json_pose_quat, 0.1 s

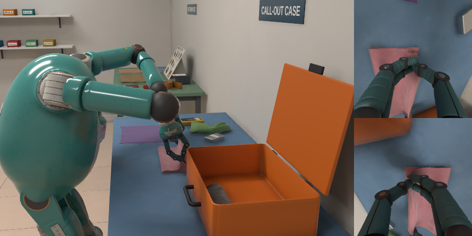R 440 -49 858, 32 -1 -95, -95 4 -32, 0, tips 0 -9 145, 12 3 146, -12 4 146. L 458 178 856, 32 0 -95, 95 -3 32, 0, tips 0 5 144, 12 1 142, -12 -6 147. Base. Camera 238 -1470 1419, 13 95 -27, 99 -14 -1
{"right": {"position": [0.440, -0.049, 0.858], "rotation": [0.115, -0.682, 0.713, -0.116], "gripper": 0.000, "thumb": [0.000, -0.009, 0.145], "index": [0.012, 0.003, 0.146], "middle": [-0.012, 0.004, 0.146]}, "left": {"position": [0.458, 0.178, 0.856], "rotation": [0.112, 0.709, 0.686, 0.118], "gripper": 0.000, "thumb": [0.000, 0.005, 0.144], "index": [0.012, 0.001, 0.142], "middle": [-0.012, -0.006, 0.147]}, "base": [0.000, 0.000, 0.000]}

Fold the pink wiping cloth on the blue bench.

{"right": {"position": [0.447, -0.051, 0.848], "rotation": [0.122, -0.681, 0.711, -0.124], "thumb": [0.000, 0.011, 0.134], "index": [0.012, -0.011, 0.139], "middle": [-0.012, -0.011, 0.138]}, "left": {"position": [0.468, 0.179, 0.847], "rotation": [0.121, 0.710, 0.683, 0.125], "gripper": 0.001, "thumb": [0.000, -0.013, 0.133], "index": [0.012, 0.007, 0.139], "middle": [-0.012, 0.012, 0.139]}}
